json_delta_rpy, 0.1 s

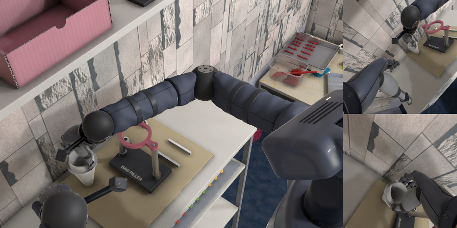R 654 -118 131, 0 0 -100, 94 -33 0, 65, tips 15 7 125, 21 87 126, 4 87 125, -13 82 122, -27 84 109. L 507 111 271, 0 0 -100, -82 58 0, 96, tips 15 12 123, 21 -106 124, 4 -106 125, -13 -107 122, -28 -104 102. Camera 139 416 1032, 27 -63 -73, -93 -37 -3

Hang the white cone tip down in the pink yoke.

{"right": {"position": {"x": -0.3, "y": 0.0, "z": 14.7}, "grip": 0.53}}
